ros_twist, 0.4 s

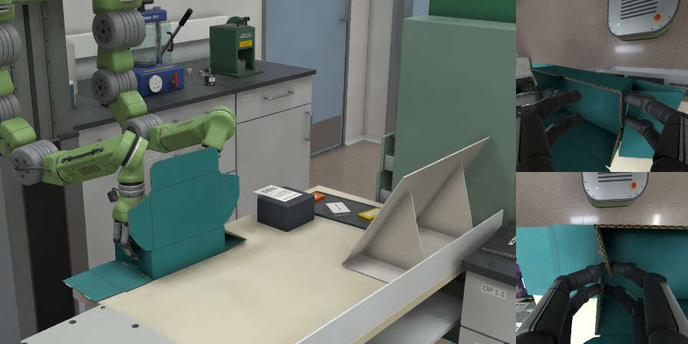R 486 -108 865, 0 0 -100, 2 100 0, 0, tips 18 3 141, 18 17 143, -18 6 142, -18 -8 143. L 457 87 892, -1 -49 -87, 2 87 -49, 56, tips 18 36 136, 18 -36 136, -18 -36 136, -18 41 135. Base. Camera 1728 -1088 1607, -62 71 -33, 75 66 0

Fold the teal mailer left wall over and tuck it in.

right_twist: {linear: {x: 0.000, y: -0.002, z: -0.001}, angular: {x: 0.00, y: 0.00, z: 0.00}}
right_gripper: {position: 0.000}
right_thumb: {thumb_x: 0.000, thumb_y: 0.000, thumb_z: 0.000}
right_index: {index_x: 0.000, index_y: 0.000, index_z: 0.000}
right_middle: {middle_x: 0.000, middle_y: 0.000, middle_z: 0.000}
right_ring: {ring_x: 0.000, ring_y: 0.000, ring_z: 0.000}
left_twist: {linear: {x: 0.011, y: 0.039, z: 0.102}, angular: {x: -0.01, y: -0.01, z: -0.09}}
left_gripper: {position: 0.101}
left_thumb: {thumb_x: 0.000, thumb_y: 0.064, thumb_z: 0.024}
left_index: {index_x: 0.000, index_y: -0.056, index_z: 0.021}
left_middle: {middle_x: 0.000, middle_y: -0.057, middle_z: 0.021}
left_ring: {ring_x: 0.000, ring_y: 0.068, ring_z: 0.032}
cmd_vel: {linear: {x: 0.000, y: 0.000}, angular: {z: 0.000}}
